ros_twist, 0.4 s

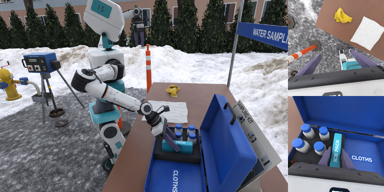R 226 -647 76, 51 -35 -78, -56 -83 0, 39. L 386 213 465, 0 0 -100, 0 -100 0, 128. Base. Camera -166 -1213 667, 34 85 -42, 92 -39 -5

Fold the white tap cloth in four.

right_twist: {linear: {x: -0.006, y: 0.004, z: 0.043}, angular: {x: 0.01, y: 0.02, z: 0.00}}
right_gripper: {position: 0.039}
left_twist: {linear: {x: 0.000, y: 0.000, z: 0.000}, angular: {x: 0.00, y: 0.00, z: 0.00}}
left_gripper: {position: 0.128}
cmd_vel: {linear: {x: 0.000, y: 0.000}, angular: {z: 0.000}}
